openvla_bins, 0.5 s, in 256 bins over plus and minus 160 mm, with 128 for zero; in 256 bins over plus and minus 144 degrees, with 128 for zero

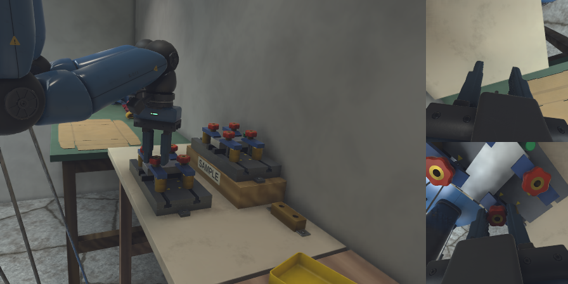R -131 37 711, -9 96 26, 98 13 -15, 30. L -221 -62 1001, -8 96 27, -99 -10 5, 40. Base. Camera 1046, 8 -96 -27

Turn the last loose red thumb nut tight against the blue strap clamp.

128 128 128 124 177 141 0 128 128 128 128 128 128 110 128 128 128
